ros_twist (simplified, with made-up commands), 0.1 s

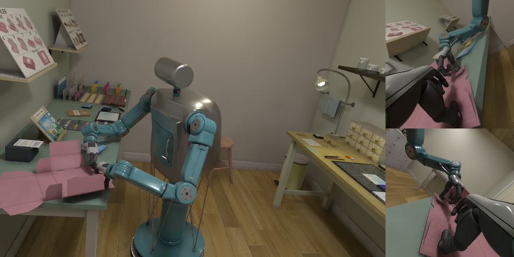R 491 -47 816, 10 39 -92, 24 88 40, 25, tips 16 19 107, 16 75 108, 7 43 74. L 490 52 817, 11 -40 -91, -24 88 -41, 25, tips 17 -19 106, 16 -75 108, 6 -44 74. Base. Camera 912 1225 1570, -57 -74 -34, -81 56 16

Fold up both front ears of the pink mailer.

right_twist: {linear: {x: -0.009, y: -0.027, z: 0.121}, angular: {x: 0.00, y: 0.00, z: 0.17}}
right_gripper: {position: 0.026}
right_thumb: {thumb_x: 0.000, thumb_y: 0.000, thumb_z: 0.000}
right_index: {index_x: 0.000, index_y: 0.000, index_z: 0.000}
right_middle: {middle_x: 0.000, middle_y: 0.000, middle_z: 0.000}
left_twist: {linear: {x: -0.004, y: 0.027, z: 0.120}, angular: {x: 0.00, y: 0.00, z: -0.16}}
left_gripper: {position: 0.026}
left_thumb: {thumb_x: 0.000, thumb_y: 0.000, thumb_z: 0.000}
left_index: {index_x: 0.000, index_y: 0.000, index_z: 0.000}
left_middle: {middle_x: 0.000, middle_y: 0.000, middle_z: 0.000}
cmd_vel: {linear: {x: 0.000, y: 0.000}, angular: {z: 0.00}}
